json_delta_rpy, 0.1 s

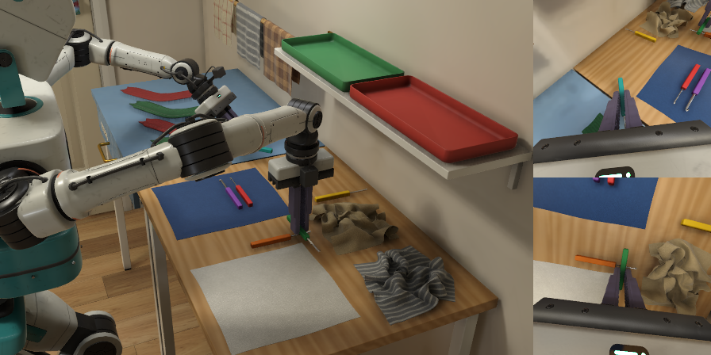R 583 -179 817, 1 0 -100, 100 3 1, 10. L 624 197 833, 52 -51 -69, -70 -71 0, 10. Base. Camera 96 -1138 1554, 34 80 -50, 92 -39 0

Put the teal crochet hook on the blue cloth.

{"right": {"position": {"x": -5.2, "y": 17.9, "z": 0.7}, "grip": 0.06}, "left": {"position": {"x": -8.7, "y": 0.9, "z": 0.0}, "rotation": {"roll": 0.0, "pitch": 0.0, "yaw": -3.9}, "grip": 0.06}}
